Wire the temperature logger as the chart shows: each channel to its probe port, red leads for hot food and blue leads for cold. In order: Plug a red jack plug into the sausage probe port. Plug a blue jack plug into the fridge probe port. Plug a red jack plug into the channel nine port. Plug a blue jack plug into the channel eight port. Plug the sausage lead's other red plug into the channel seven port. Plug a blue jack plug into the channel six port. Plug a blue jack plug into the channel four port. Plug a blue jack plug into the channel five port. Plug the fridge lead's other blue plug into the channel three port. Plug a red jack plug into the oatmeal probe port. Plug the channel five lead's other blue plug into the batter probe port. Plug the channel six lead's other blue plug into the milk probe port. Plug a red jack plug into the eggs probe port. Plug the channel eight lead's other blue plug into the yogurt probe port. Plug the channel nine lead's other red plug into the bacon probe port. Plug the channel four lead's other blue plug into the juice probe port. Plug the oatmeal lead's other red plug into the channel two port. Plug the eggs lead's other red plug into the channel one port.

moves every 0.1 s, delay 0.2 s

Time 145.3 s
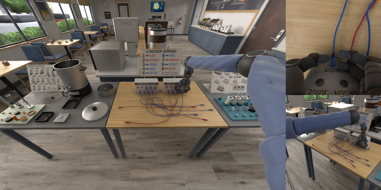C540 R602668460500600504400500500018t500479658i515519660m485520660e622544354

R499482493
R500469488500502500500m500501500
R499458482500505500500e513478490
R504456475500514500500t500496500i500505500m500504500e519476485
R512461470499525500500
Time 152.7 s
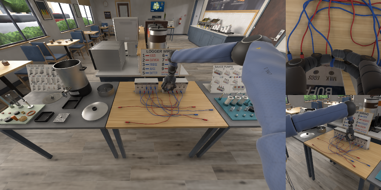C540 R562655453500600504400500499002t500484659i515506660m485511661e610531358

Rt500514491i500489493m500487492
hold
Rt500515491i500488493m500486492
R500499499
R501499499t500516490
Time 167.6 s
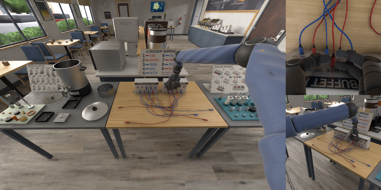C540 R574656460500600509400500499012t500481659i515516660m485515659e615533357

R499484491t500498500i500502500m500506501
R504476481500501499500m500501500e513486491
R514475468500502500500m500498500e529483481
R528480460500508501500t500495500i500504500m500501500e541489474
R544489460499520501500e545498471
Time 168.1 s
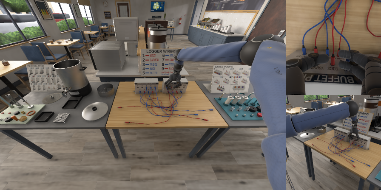C540 R574650456500600509400500500023t500477659i515521660m485524660e619529354

R552496463498530501500
R554499467498535502500t500499500i500502500
R555501468498536502500e538512472
R555503467498537501500e534510472
R554505468498537501500
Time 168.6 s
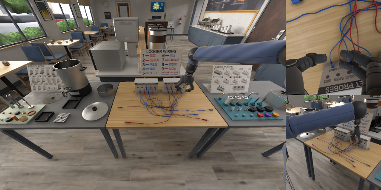C540 R597645437502600508408499539030t500473659i515525660m485525660e643527337

R554509468498537501500
R553512468499536501500
R553514469499536501500e527516471
R551517470498534501500e523514473
R547520472499529500500e520517476
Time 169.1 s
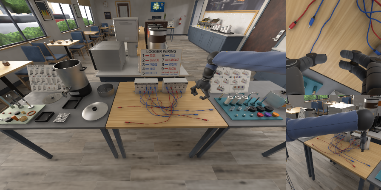C540 R627650420504600504454498589030t500473659i515526660m485525660e662534320

R539525476499520500500e515518482
R527526483500510500500
R517524489
R511519493
R505512496
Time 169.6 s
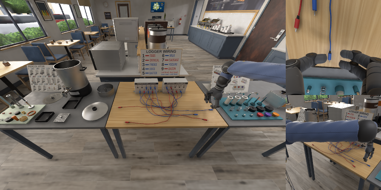C539 R649663407503600500498500600030t500473659i515526660m485525660e672542307

hold
hold
hold
hold
hold
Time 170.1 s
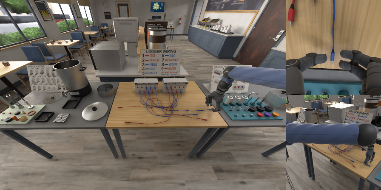C540 R652669405503600501498499600030t500473659i515526660m485525660e674545305

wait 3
R499503500
R498508500t500504500i500496500m500496500
R498511500499501500500t500504499i500497499m500497499
R499511499t500504500i500497500m500497500
R499509499t500503499i500497499m500498499
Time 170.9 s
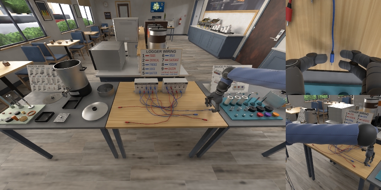C540 R652671405503600500498500600026t500475659i515524660m485524660e673545306

R500506499t500506497i500495498m500495498
R499503499t500499500i500499500m500499500
R499501499t500502499i500497499m500496499
Rt500502502i500497501m500497501
Ri500496501m500496501
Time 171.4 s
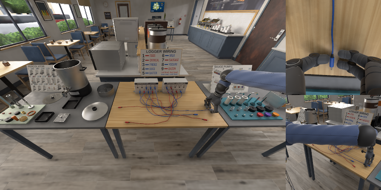C540 R652676405503600500499500600018t500479657i515520659m485520659e672548308

Rt500503501i500496501m500496501
Rt500504500i500496500m500496500
Ri500495500m500495500
Rt500504500i500495500m500495500
Rt500499500i500495500m500500501
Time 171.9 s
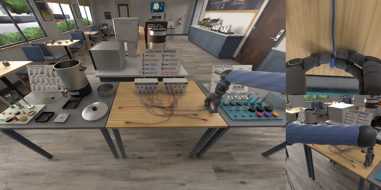C540 R652676405503600500499500600008t500484658i515515660m485514660e672548308

Ri500495500m500501500
Ri500495500
Ri500495500
Ri500494500
Rt500504498i500497498m500497498
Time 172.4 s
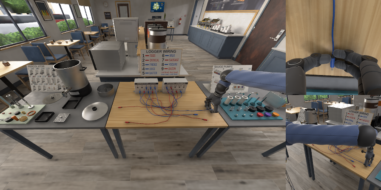C540 R652676405503600500499500600005t500483658i515508661m485513660e672548308

hold
hold
Rt500504499m500497499
hold
hold
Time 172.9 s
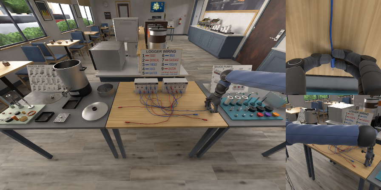C540 R652676405503600500499500600003t500484658i515507660m485513660e672548308

R499488499e499495501
R496476501500499500500e498490502
R483467510500493500500m500496499e493487509
R469464520500486500500t500504498i500496498m500496498e485485520
R461465526500476499500m500495498e479482527
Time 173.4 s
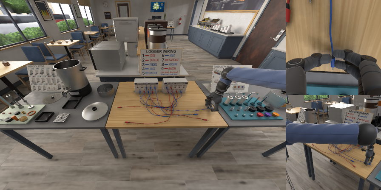C540 R651670406503600500497500600003t500485658i515507660m485513660e672545307

R459469527500467499500t500505498
R458472527500463499500t500506497i500495497
R458475527500463499500m500494497
R456477527500463500500t500507497i500494497e471485530
R454481525500463500500e470485529
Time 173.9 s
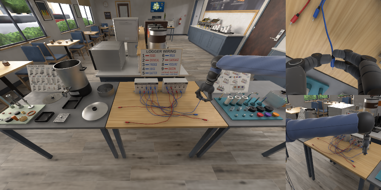C540 R631654420503600502446500584002t500485658i515507660m485513660e663536319

R452485524501463499500t500508496i500493497m500493497e468486529
R450489523501463499500i500493496m500492496
R448494522500464500500t500509495i500492495
R447500522500466500500
R450506525501476500500e460501531
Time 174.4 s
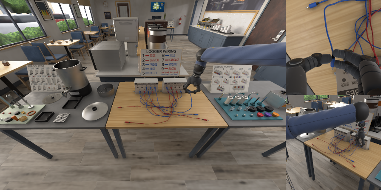C540 R606646434502600504404500529002t500485659i515507661m485513661e647527334

R456510527501488500500t500510494i500491495m500491495e460507530
R472513528501495500500
R488516526
R497513519t500512493i500490494m500489494
R500508511
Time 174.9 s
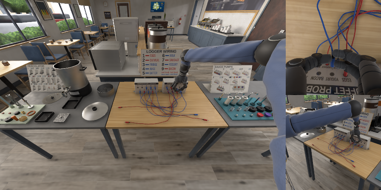C540 R585652449500600504400500498002t500485659i515507661m485512661e627528349

R500502505
Rt500513492i500489493m500488494
hold
Rt500514491i500488493
Rt500515491m500487493
